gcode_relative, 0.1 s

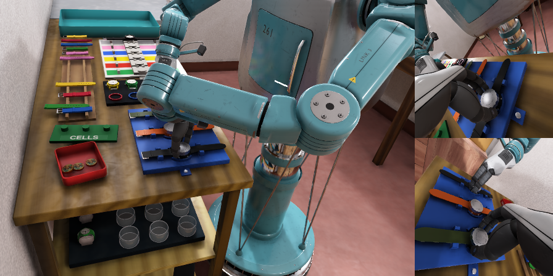R 398 -119 837, 0 0 -100, 69 72 0, 42, tips 15 19 124, 24 76 125, 6 76 125. L 436 55 837, 1 0 -100, 70 72 0, 42, tips 15 -19 124, 24 -76 125, 6 -76 125. Base. Camera 735 594 1297, -47 -67 -57, -86 51 11

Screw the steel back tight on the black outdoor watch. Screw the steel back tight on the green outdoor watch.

T1 G91 G1 X0.0 Y0.0 Z0.0 A0.2 B-0.4 C11.4 S47.7
T1 M100 (middle) 0.0 -1.1 0.0
T2 G91 G1 X0.0 Y0.0 Z0.0 A0.3 B0.0 C11.6 S47.3
T2 M100 (middle) 0.0 1.2 0.1
